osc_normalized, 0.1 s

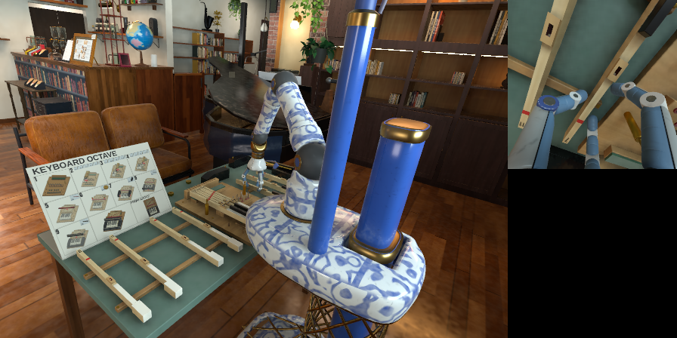R 462 -271 38, 0 -1 -100, -2 100 -1, 48, tips 0 -17 147, 34 19 146, -34 20 147. Base. Camera -282 758 650, 55 -74 -38, -78 -62 8

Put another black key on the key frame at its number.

[0.000, 0.000, 0.000, 0.000, 0.000, 0.000, 0.49, 0.000, 0.072, -0.008, -0.053, -0.035, 0.001, 0.050, -0.030, 0.000, 0.000, 0.000, 0.000]
